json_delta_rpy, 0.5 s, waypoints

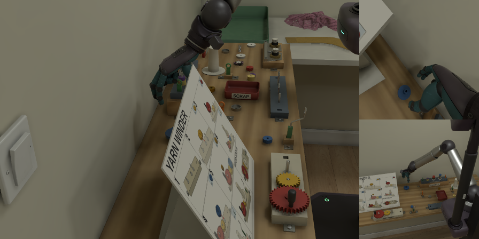R 606 353 132, 0 1 -100, 93 36 0, 69, tips 15 5 124, 23 89 126, 6 89 125, -10 40 66, -21 39 60. Base. Camera 407 1445 673, 15 -86 -48, -99 -15 -3

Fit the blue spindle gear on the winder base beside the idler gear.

{"arm": {"position": {"x": 7.2, "y": 0.2, "z": -107.0}, "rotation": {"roll": 0.0, "pitch": -0.5, "yaw": -1.2}, "thumb": {"thumb_x": 0.0, "thumb_y": 0.1, "thumb_z": 0.0}, "index": {"index_x": 0.0, "index_y": -0.2, "index_z": 0.0}, "middle": {"middle_x": 0.1, "middle_y": 0.0, "middle_z": 0.0}, "ring": {"ring_x": 0.0, "ring_y": -0.7, "ring_z": 0.2}, "little": {"little_x": -0.2, "little_y": 0.4, "little_z": -0.7}}, "base": {"forward": -0.1, "left": 0.1, "turn_left": 0.0}}
